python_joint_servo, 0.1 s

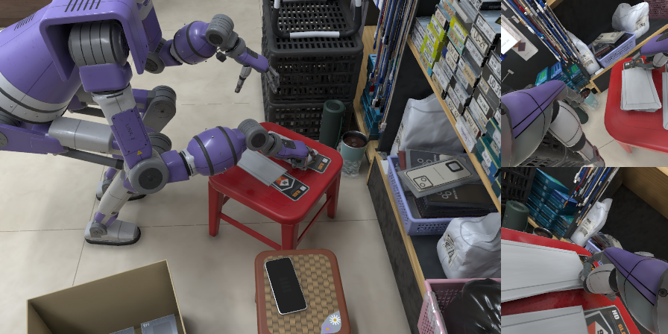R joints 52 13 -24 97 1 -50 17, 606 -94 305, 17 3 -99, 96 20 17, 0, tips 33 78 94, 29 110 121, 6 40 64, -10 38 59. L joints 45 16 -19 135 0 -93 24, 499 134 430, 0 0 -100, -100 0 0, 96, tips 15 12 123, 21 -106 124, 4 -106 125, -13 -107 122. Torso joints 19. Camera 441 -1023 1265, 2 70 -71, 100 -4 -1
right.servo_j([0.910, 0.235, -0.422, 1.698, 0.024, -0.881, 0.305])
right.gripper.move(0.000)
right.move_thumb(0.033, 0.078, 0.094)
right.move_index(0.029, 0.110, 0.121)
right.move_middle(0.006, 0.040, 0.064)
right.move_ring(-0.010, 0.038, 0.059)
left.servo_j([0.788, 0.276, -0.327, 2.353, -0.005, -1.619, 0.425])
left.gripper.move(0.096)
left.move_thumb(0.015, 0.012, 0.123)
left.move_index(0.021, -0.106, 0.124)
left.move_middle(0.004, -0.106, 0.125)
left.move_ring(-0.013, -0.107, 0.122)
torso.move(0.019)

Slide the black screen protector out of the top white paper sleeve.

right.servo_j([0.932, 0.243, -0.418, 1.674, 0.047, -0.873, 0.296])
right.move_thumb(0.033, 0.078, 0.095)
right.move_middle(0.006, 0.040, 0.065)
right.move_ring(-0.009, 0.037, 0.060)
